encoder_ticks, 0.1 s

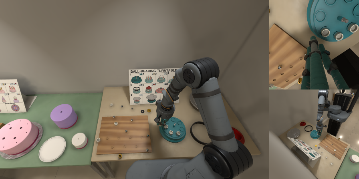R joints 62 -83 43 122 -2 18 14, 428 -24 100, -1 1 -100, 0 -100 -1, 23. Torso joints 869. Base. Camera 20 166 883, 68 -2 -73, -3 -100 0
2756,1105,2540,3431,2026,2250,2204,23,869,0,0,2048

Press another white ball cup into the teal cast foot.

2762,1184,2551,3390,1990,2283,2139,14,869,0,0,2048
